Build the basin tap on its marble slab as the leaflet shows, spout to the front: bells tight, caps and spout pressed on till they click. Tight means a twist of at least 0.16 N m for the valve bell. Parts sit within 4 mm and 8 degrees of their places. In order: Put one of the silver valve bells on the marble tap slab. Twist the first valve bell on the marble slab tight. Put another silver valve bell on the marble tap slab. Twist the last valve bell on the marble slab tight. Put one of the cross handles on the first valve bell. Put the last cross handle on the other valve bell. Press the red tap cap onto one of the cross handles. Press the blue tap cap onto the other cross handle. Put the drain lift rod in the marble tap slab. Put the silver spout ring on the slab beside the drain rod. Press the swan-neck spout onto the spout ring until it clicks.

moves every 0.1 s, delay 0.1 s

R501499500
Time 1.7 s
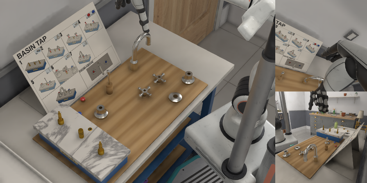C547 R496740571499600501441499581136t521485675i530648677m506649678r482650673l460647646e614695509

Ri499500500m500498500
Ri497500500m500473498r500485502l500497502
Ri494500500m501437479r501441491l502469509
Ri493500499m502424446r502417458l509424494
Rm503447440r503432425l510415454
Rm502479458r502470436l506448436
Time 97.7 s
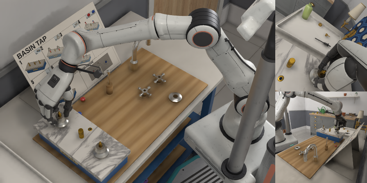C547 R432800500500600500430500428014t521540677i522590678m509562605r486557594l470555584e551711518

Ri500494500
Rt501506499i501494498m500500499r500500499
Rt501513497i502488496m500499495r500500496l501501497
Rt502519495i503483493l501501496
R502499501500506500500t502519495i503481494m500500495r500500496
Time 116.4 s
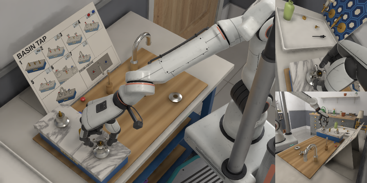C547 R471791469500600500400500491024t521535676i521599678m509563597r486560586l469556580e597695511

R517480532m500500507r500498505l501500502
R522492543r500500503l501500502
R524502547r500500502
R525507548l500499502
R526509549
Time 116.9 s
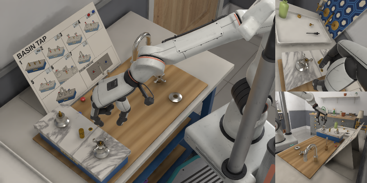C547 R481785489499600499400499491023t521535676i522598678m509562605r486557593l470556583e614695515

R526510549
R525511549
R525512548501499499500l501500500
R525513549
R525513549
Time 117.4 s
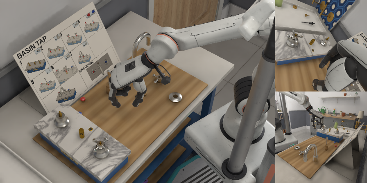C547 R494791515499600499401499490023t521535676i522598678m509562605r486557594l470555584e625698509

R525514548
R526514548
R525515547
R524516548501500499500
R524517547
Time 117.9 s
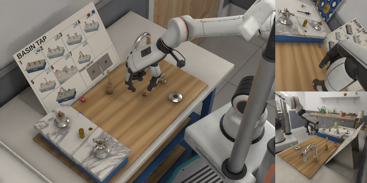C547 R507799540499600500401499490023t521535676i522598678m509562605r486557594l470555584e622698500

R525517548
R524517547
R524517546
R521518540501500499500
R518518533
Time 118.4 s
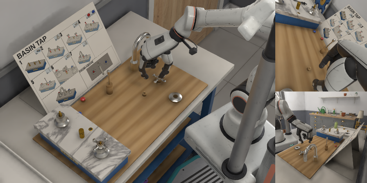C547 R520807565499600500401499490023t521535676i522598678m509562605r486557594l470555584e609695504

R512518523
R507516513
R503510505
hold
hold
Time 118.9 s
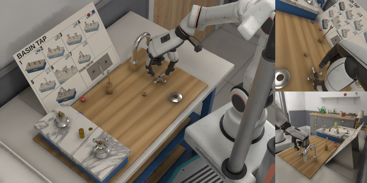C547 R524815574499600500401499490023t521535676i522598678m509562605r486557594l470555584e604695510

hold
hold
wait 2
R500499499
hold
hold
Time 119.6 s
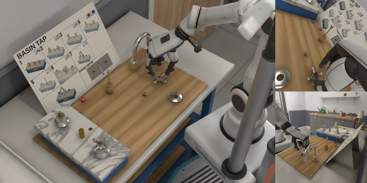C547 R524815573500600501401500490023t521535676i522598678m509562605r486557594l470555584e604695510

hold
R500505501
R499510502499500500500
R499513501
R500513501
R501512500
